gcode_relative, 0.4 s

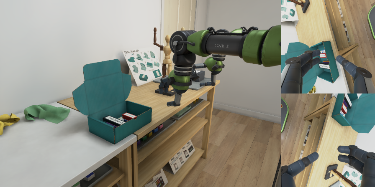R 333 -136 178, 59 31 -74, 65 35 67, 42, tips 0 -30 129, 12 29 131, -12 29 130. L 334 136 178, 59 -32 -74, -66 34 -67, 40, tips 0 30 146, 12 -28 146, -12 -28 147. Base. Camera -30 755 436, 59 -74 -32, -78 -62 -1

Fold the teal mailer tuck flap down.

T1 G91 G1 X-0.2 Y0.3 Z0.1 A0.0 B0.0 C0.0 S41.5
T2 G91 G1 X-0.2 Y0.3 Z0.0
M100 (base) -12.0 99.2 -0.3
